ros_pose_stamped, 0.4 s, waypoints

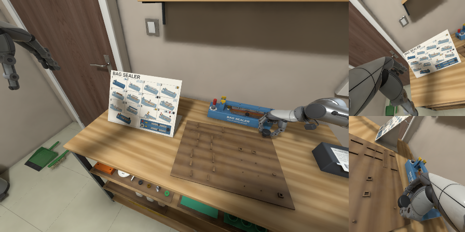R 630 -423 75, 3 3 -100, 73 68 4, 30, tips 14 26 134, 26 73 136, 7 72 135, -11 47 60. L 473 399 414, 0 0 -100, -100 0 0, 104, tips 9 10 133, 25 -112 135, 6 -113 135, -11 -113 131. Base. Camera 138 5 567, 76 5 -65, 6 -100 0
right_pose: {position: {x: 0.6305, y: -0.4225, z: 0.0748}, orientation: {x: 0.401, y: 0.916, z: 0.019, w: 0.007}}
right_gripper: {position: 0.0303}
right_thumb: {thumb_x: 0.0145, thumb_y: 0.0256, thumb_z: 0.1339}
right_index: {index_x: 0.0256, index_y: 0.0726, index_z: 0.1356}
right_middle: {middle_x: 0.0070, middle_y: 0.0715, middle_z: 0.1353}
right_ring: {ring_x: -0.0107, ring_y: 0.0469, ring_z: 0.0601}
left_pose: {position: {x: 0.4727, y: 0.3986, z: 0.4140}, orientation: {x: 0.707, y: -0.707, z: -0.001, w: 0.001}}
left_gripper: {position: 0.1037}
left_thumb: {thumb_x: 0.0088, thumb_y: 0.0100, thumb_z: 0.1331}
left_index: {index_x: 0.0249, index_y: -0.1124, index_z: 0.1349}
left_middle: {middle_x: 0.0065, middle_y: -0.1126, middle_z: 0.1353}
left_ring: {ring_x: -0.0113, ring_y: -0.1133, ring_z: 0.1313}
base: {forward: 0.0000, left: 0.0000, turn_left: 0.000}

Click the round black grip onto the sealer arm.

right_pose: {position: {x: 0.6805, y: -0.4476, z: 0.1222}, orientation: {x: 0.447, y: 0.894, z: 0.017, w: 0.012}}
right_gripper: {position: 0.0159}
right_thumb: {thumb_x: 0.0165, thumb_y: 0.0531, thumb_z: 0.1259}
right_index: {index_x: 0.0236, index_y: 0.0591, index_z: 0.1316}
right_middle: {middle_x: 0.0065, middle_y: 0.0594, middle_z: 0.1302}
right_ring: {ring_x: -0.0107, ring_y: 0.0463, ring_z: 0.0604}
left_pose: {position: {x: 0.4728, y: 0.3988, z: 0.4139}, orientation: {x: 0.707, y: -0.707, z: 0.000, w: 0.000}}
